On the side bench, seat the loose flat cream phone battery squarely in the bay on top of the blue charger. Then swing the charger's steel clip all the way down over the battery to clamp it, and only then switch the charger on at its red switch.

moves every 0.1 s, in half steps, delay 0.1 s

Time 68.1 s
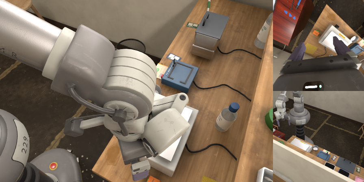C554 R494610289500600500471500596094e418515301

hold
R503502513497492500500
R509504531493482500500
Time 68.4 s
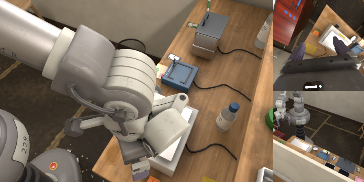C554 R494610289500600500471500596094e418515301

R516510563484464502500
R525514592477446503500
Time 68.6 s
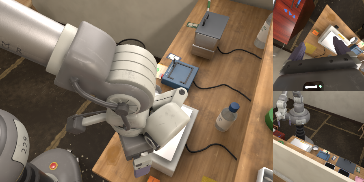C554 R495610291500600498466502594094e419515302

R532516617471430502500
R536518632467422503500
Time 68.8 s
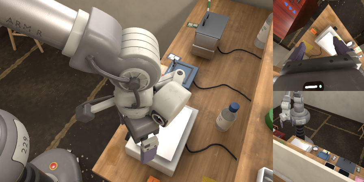C554 R497612299500600491451508587094e420516305

R539520639467418503500
R541520642465416504500
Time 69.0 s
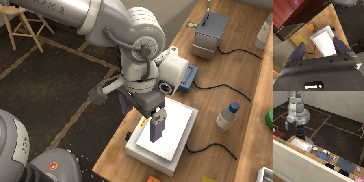C554 R500613310502598482433515573094e423518310

R540522644467416503500
R540522644466416501500
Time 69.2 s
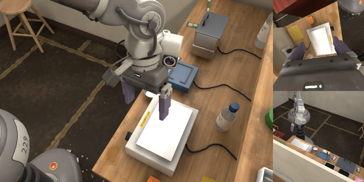C554 R504615322506596473417520553094e426520317

R538524645466416501500
R538524645467418503500
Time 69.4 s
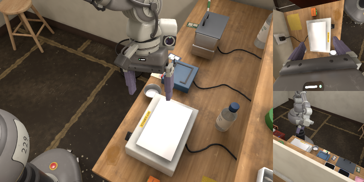C554 R507617333513593466407523529094e428524324

R536526646467420503500
R535528644468422502500
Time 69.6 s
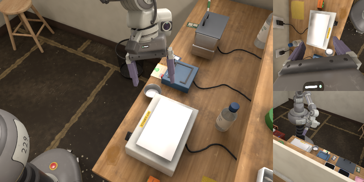C554 R510619346520590461403524504094e431528331

R534530646470424500500
R532532647471424502500
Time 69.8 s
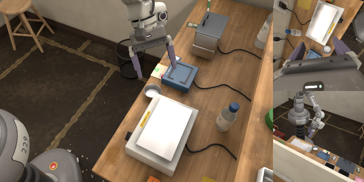C554 R513621357529586458405522480094e432532338

R531534648470426503500
R529536646470426503500
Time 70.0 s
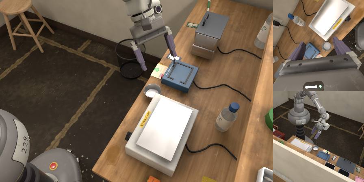C554 R516624370537583458411519459094e434538345

R529536646471426502500
R530534644471426502500
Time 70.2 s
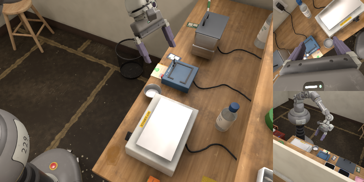C554 R518627382545580459421513439094e435544352

R525530627476434501500
R521524603480448500500
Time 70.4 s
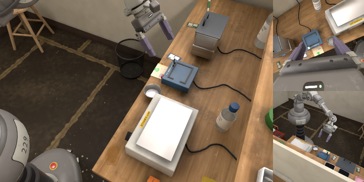C554 R521630394552577463436507424094e435551358

R514516567487464500500
R508508534
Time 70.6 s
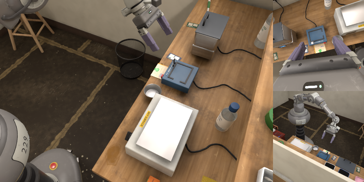C554 R522632402557575466448502415094e435557363

R504502512497492500500
hold
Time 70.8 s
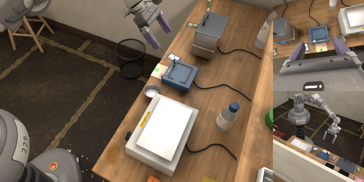C554 R523633405559574468452500412094e435560365

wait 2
R499502498
R499508498e503508498
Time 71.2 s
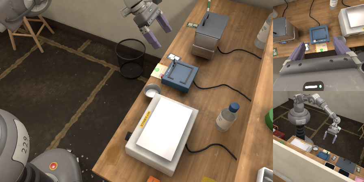C554 R523632405559574468453500412094e435560365

R500522500e503522498
R502540499e502538499
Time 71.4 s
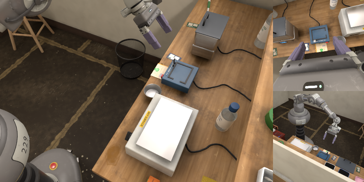C554 R523633405559574468453500412094e435560365

R502554499e501550502
R499558498e501554502
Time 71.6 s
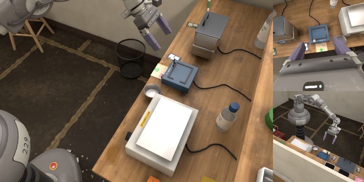C554 R523636405559574468453500412094e435563365

R499556498e500554500
R500554500e500554500
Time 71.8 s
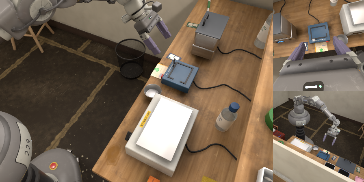C554 R523641405559574468453500412094e435567365

R500550500e500552500
R500550500e500550500
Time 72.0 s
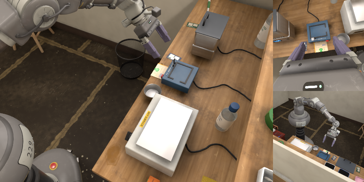C554 R523645405559574468453500412094e435572365

R500548500e500548500
R500546500e500546500
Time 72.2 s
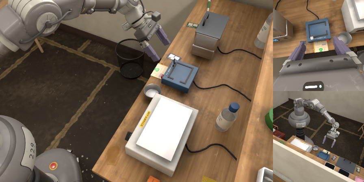C554 R523650405559574468453500412094e435576365

R500542500e499544498
R499542498e499546498
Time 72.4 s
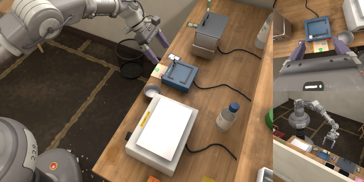C554 R523654405559574468453500412094e435580365

R499540498e498546497
R499534498e498540497
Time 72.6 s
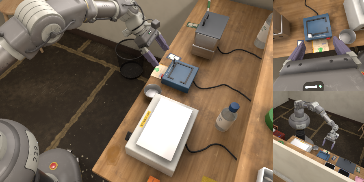C554 R523657405559574468453500412094e435584365

hold
hold
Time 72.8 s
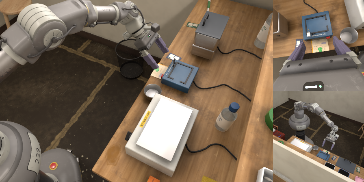C554 R523660405559574468453500412094e435588365

hold
hold
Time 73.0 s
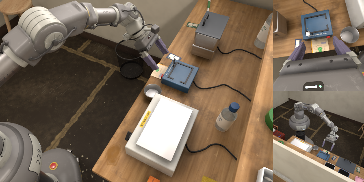C554 R523661405559574468453500412094e435589365

R501518502499500498500
R501536502499500496500
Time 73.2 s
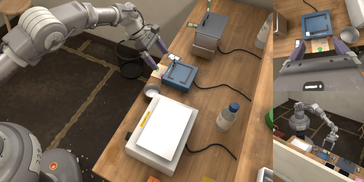C554 R523661405559574468453500412094e435589365

R503556500498500494500
R504564499
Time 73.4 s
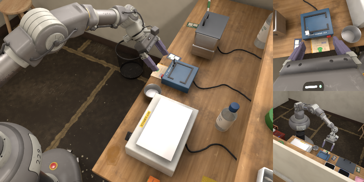C554 R523665405560573468452500412094e435590365

R509560495498500497500
R514552495
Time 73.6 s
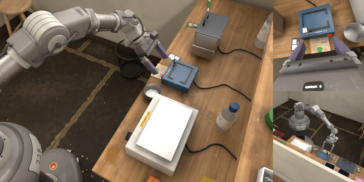C554 R523670405561572467452500412094e435593367

R512538493
R511526494
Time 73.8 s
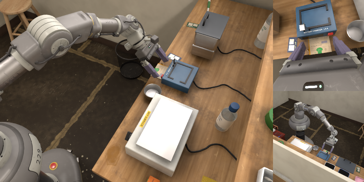C554 R525674405561572467452500412094e436597367

hold
hold
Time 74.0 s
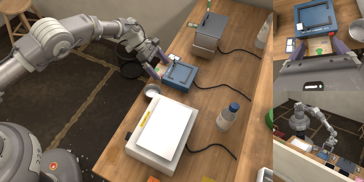C554 R526676404561572467452500412094e437599368

hold
R500500500500500500483
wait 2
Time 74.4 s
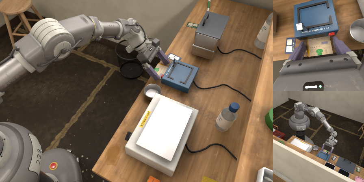C554 R526677404561572467453500412094e437599368

hold
hold
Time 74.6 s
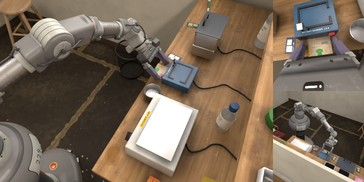C554 R526677404561572467453500412084e437599368

R499500498
hold
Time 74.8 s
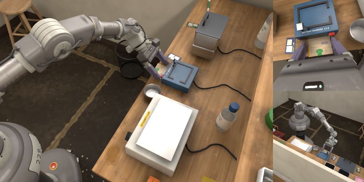C554 R526677404561572467453500412082e437599368

hold
R500500500500500500493
R500500500500500500504
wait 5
R489498506
R477490513
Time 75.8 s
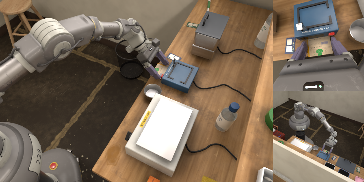C554 R526677404561572467453500412082e437599368

R469466516
R473438514
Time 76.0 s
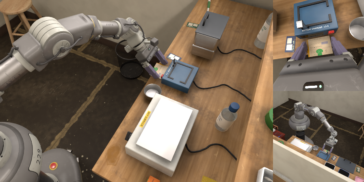C554 R524676405561572467453500412082e436599368

R483406508
R496386501
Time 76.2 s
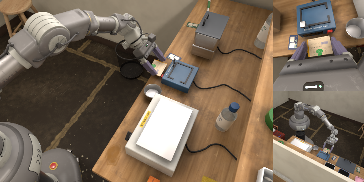C554 R522671406561572467453500412082e435595368

R526394485
R557418469
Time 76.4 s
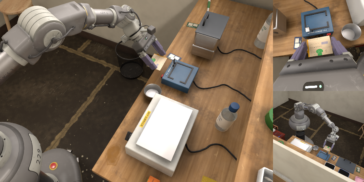C554 R521661407561572467453500412082e433590367

R574454461
R570478464
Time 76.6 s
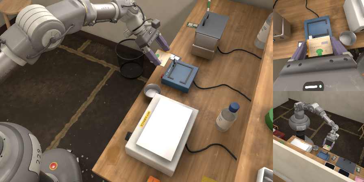C554 R526655404561572467452500412082e434587365

R546492477
hold
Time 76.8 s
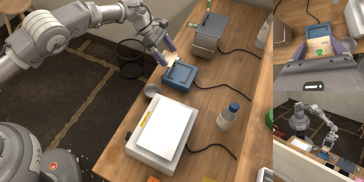C554 R532653401561572467452500412082e437590363

R508498497
hold
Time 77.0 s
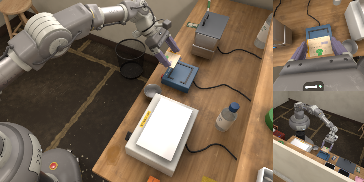C554 R534653400561572467453500412082e438592363

hold
hold
hold
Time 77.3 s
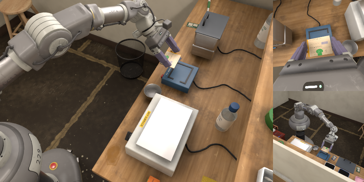C554 R534653400561572467453500412082e438592363

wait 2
R515500491500502500500
R535502480
R557508469500504500500
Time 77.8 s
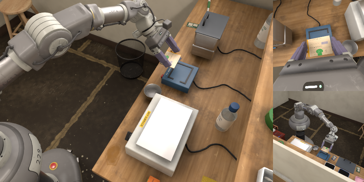C554 R534653400561572467452500412082e438592363

R566516464
R552534470502502499500
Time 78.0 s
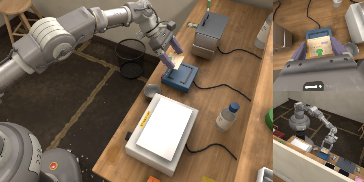C554 R538654398560572466451500413082e440597362

R534550479502502496500
R515554491
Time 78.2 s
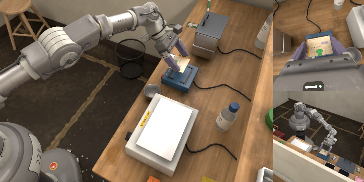C554 R543656395560572466451500413082e443604362

R506550498502500496500
R501538502
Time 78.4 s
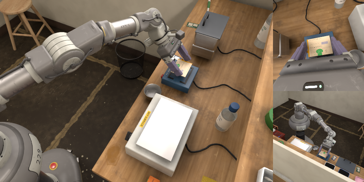C554 R545660394561572466450501413082e444607362

R498526501503500500510
R498514501501500502506
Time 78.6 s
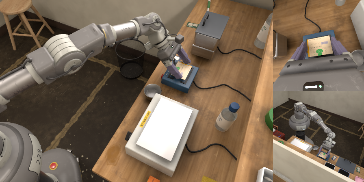C554 R546664394561571466450502413082e444609362

hold
hold
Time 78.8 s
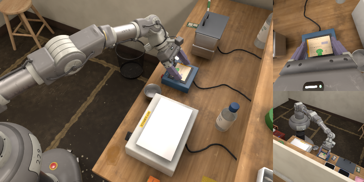C554 R546666394561572467450502413082e444610362

hold
R499500498
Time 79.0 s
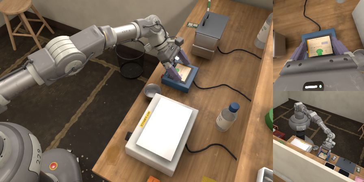C554 R546666394561572467450502413088e444610362

hold
hold
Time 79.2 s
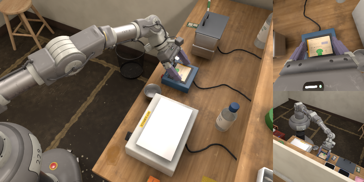C554 R546666394561572467450502413088e444610362

hold
R498480501502500499500
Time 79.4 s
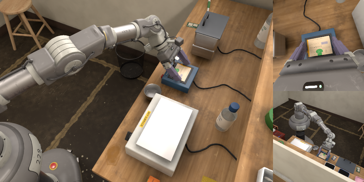C554 R545666394561572467450502413088e444610362

R497460502506504498460
R489446511521518491460
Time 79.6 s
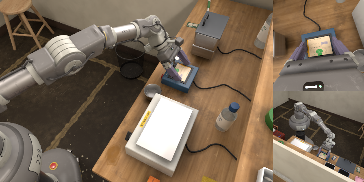C554 R545666394561572467450502413088e444609362

R477446523540534487460
R467448533558548481500
